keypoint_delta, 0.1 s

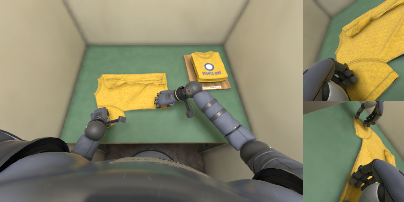R 69 682 315, -2 99 17, -100 -1 -4, 32, tips 15 23 124, 21 70 125, 4 70 125, -13 71 122, -27 73 109. L -230 682 235, -1 100 3, 35 3 -94, 37, tips 15 -21 124, 21 -73 125, 4 -73 125, -12 -73 122, -27 -76 109. Base. Head 7 63. Camera 1486, 0 89 45, 100 0 0

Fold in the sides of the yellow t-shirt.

R500508500495500499504500500t500499500i500500500m500500500r500500500l500500500 L500508500502499496498499504t500500500i500501500m500499500r500500500l500500500 B500500500
